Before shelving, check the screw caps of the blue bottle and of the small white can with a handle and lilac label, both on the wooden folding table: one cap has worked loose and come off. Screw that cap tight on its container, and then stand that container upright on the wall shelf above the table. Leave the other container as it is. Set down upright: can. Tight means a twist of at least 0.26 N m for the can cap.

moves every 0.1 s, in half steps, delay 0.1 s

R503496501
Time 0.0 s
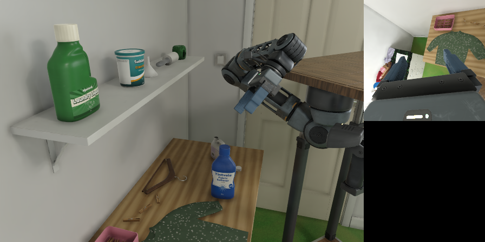C523 R544574444438571466491536593094e557566543

R503494501
R503486501e500488500
R502474499e500476500
R504462500e500464500
R503452501e499458498
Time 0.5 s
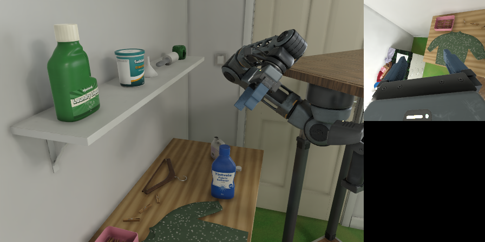C523 R544570444438571466491536593094e557564543

R503442501e501450497
R502444499e501452497
R504450500e502456499
R503458501e500460500
R503458501e498460501
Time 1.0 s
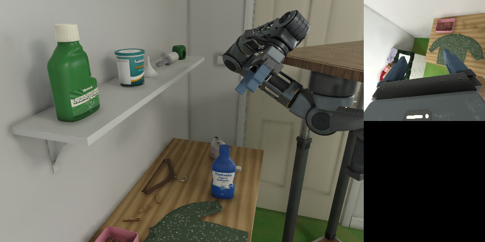C523 R544557444438571466491536593094e557552542

R502456499e498458501
R504452499e500456500
R503456501e500458500
R503456501e500458500
R503456501e500458500
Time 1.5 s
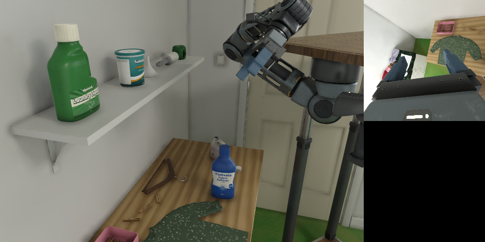C523 R544546444438571466491536593094e557541542

R504456500e500458500
R504454500e500458500
R503454501e499458498
R503454501e499458498
R502456499e498458501
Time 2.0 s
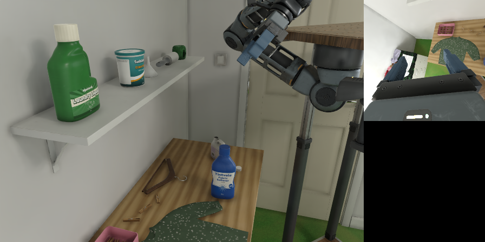C523 R544535444438571466491536593094e557529543

R502460499e498460501
R503468501e496464501
R504478500e498476501
hold
hold
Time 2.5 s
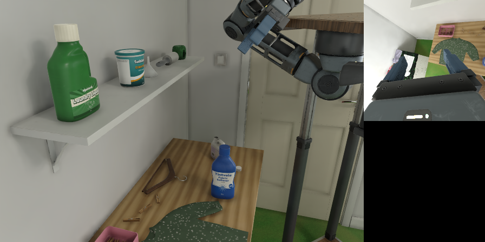C523 R544528444438571466491536593094e556520543

hold
hold
hold
R501502508502498499500
R496510518506496498500
R489522534512492498500
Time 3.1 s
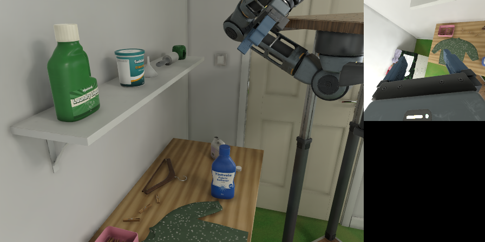C523 R544528445438571467491535593094e557520543

R483534547518488496497
R478548561523482494500
R474558574528480494496e530546566
R472562581530478493500e541544570
R475562584530478493500e545540564
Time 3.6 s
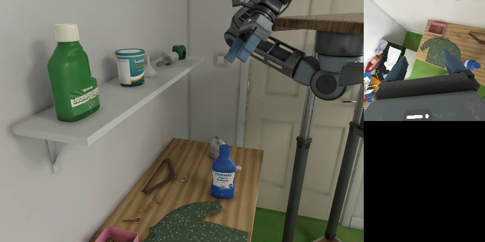C523 R538539457445579472480520596091e559531554

R478566580531476493500e552528562
R485566580532476495497e560516559
R488566579530476495500e550528550
R491568580528476496500e551532547
R493570579530476495500e548534544
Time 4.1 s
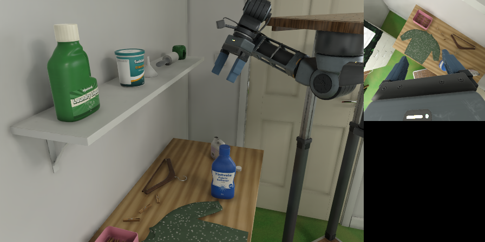C523 R533557479455588484460496592087e573540570

R497568580531476497497e553524540
R503570578529476498500e552532536
R506570579528476496500e552538536
R509574578528474496500
R512574579528474496497
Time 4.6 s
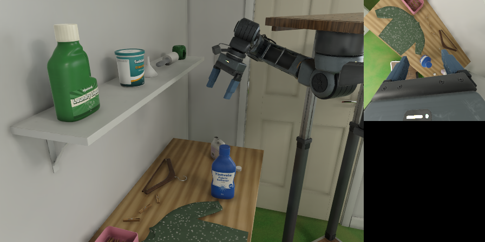C523 R532579502461592500439474575084e587549580

R516576579526474497500
R517576577526474495500
R519576576523472494500
R523576575521472494497
R527578573519472495500
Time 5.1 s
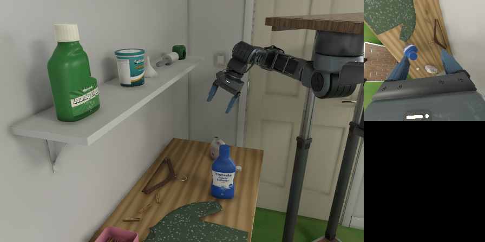C523 R536600522464593512422463550078e603563588

R529578573519472493500
R529576573516472490500
R529570566514474491500
R520544542509484495500e550490503
R509514514e516450503
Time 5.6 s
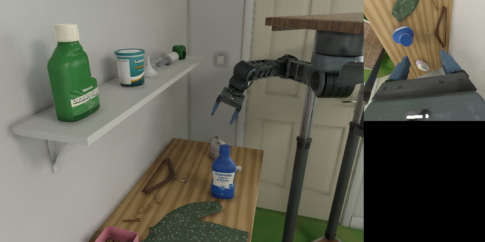C523 R543620540467593517410464524078e626574591

Re500430504
Re496430500
R502496499e497432499
R503498501500500500497e499434498
R512524521503490497500e516448496
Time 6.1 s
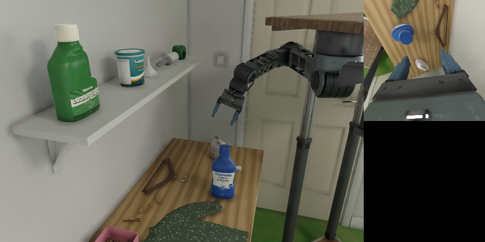C523 R543621541467593517410464523078e628558592

R525554546507480491500e530442495
R525546544506482493500e522440490
R514518520503492497500e500442489
Re485448488
R503498501e485454488
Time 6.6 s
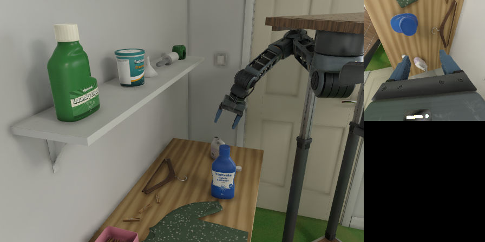C523 R547630548470594517406467512075e631543590

R514524520500492496500e502478493
R527556545503480490497e514496497
R538574563503472486500e516492498
R541578566503472486500e506490498
R542580563501472485496e495490498
